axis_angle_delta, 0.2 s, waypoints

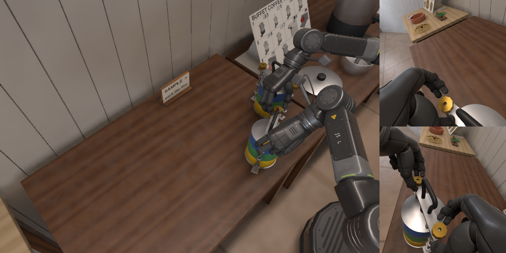R 617 96 189, -29 18 -94, 56 83 -2, 38, tips 15 20 124, 24 74 126, 6 73 125, -10 41 66, -22 40 59. L 587 237 189, 32 -11 -94, -31 -95 1, 39, tips 15 -20 124, 24 -74 125, 6 -74 125, -10 -40 66, -21 -39 59. Base. Camera 507 728 883, 35 -47 -81, -81 -58 -1

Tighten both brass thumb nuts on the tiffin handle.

right position: 0.0 0.0 0.0; gripper: 2.9; thumb: 0.0 0.4 0.1; index: 0.0 -0.6 0.0; middle: 0.0 -0.5 0.0; ring: 0.0 0.0 0.0; little: 0.0 0.0 0.0
left position: 0.0 0.0 0.0; gripper: 3.1; thumb: 0.0 -0.5 0.0; index: 0.0 0.4 0.0; middle: 0.0 0.4 0.0; ring: 0.0 0.0 0.0; little: 0.0 0.0 0.0
base: 0.0 0.0 0.0
